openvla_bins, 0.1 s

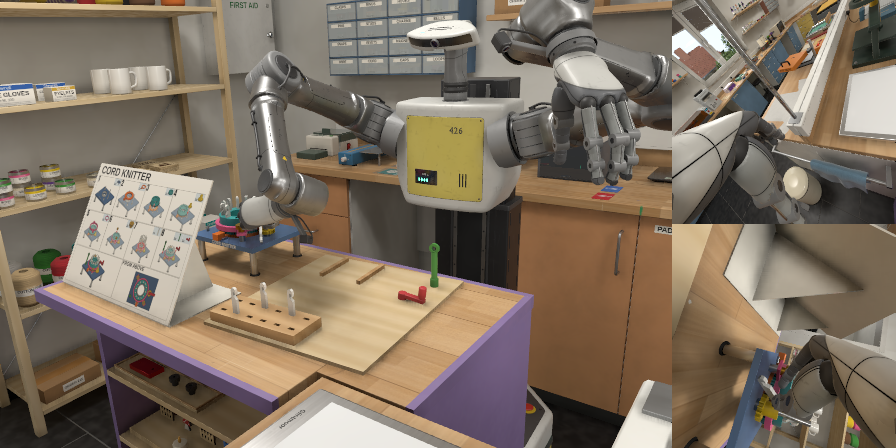R -182 5 1368, -7 20 98, -99 7 -9, 4, tips 16 36 134, 17 65 136, 7 47 80, -11 43 71. L 324 -80 768, 5 95 30, -14 -29 95, 104, tips 9 10 133, 25 -112 135, 7 -113 135, -11 -113 131. Base. Camera 1362, -5 -95 -30

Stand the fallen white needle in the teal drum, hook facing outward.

128 130 129 128 128 128 9 128 128 128 128 128 128 128 128 128 128 128 128 128 128 128 128 128 128 255 128 128 128 128 128 128 128 128 128 128 128 128 128 128 128
